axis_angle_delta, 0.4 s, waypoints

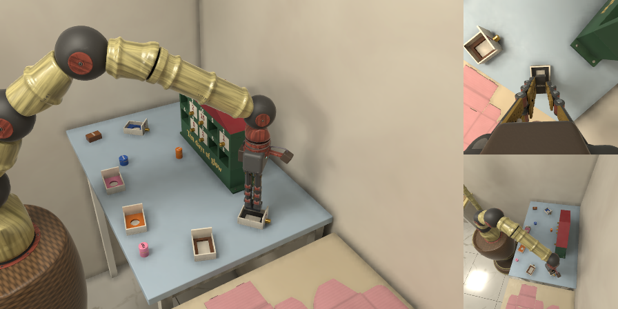R 566 -426 87, 0 0 -100, 92 39 0, 23. Base. Camera -149 -967 881, 61 54 -59, 67 -74 1

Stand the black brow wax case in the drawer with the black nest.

position: -0.1 0.1 -1.8; rotation: 0.00 0.00 -1.00 0.3; gripper: 2.0
base: 0.0 0.0 0.0
